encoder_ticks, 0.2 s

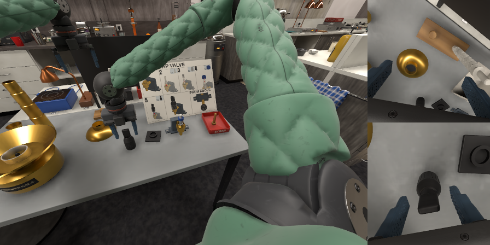R joints -51 141 50 127 107 -63 95, 596 -139 82, -1 0 -100, -36 -93 0, 64. L joints 107 8 -91 64 104 -98 56, 901 -112 281, 0 0 -100, 0 -100 0, 110. Torso joints 465. Camera 129 -58 475, 59 -50 -63, -64 -77 0
1469,3654,2618,3498,3270,1331,3132,64,3269,2139,1010,2771,3236,929,2690,110,465

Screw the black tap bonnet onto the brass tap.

1444,3663,2601,3502,3234,1358,3151,64,3269,2140,1011,2772,3236,929,2691,110,465
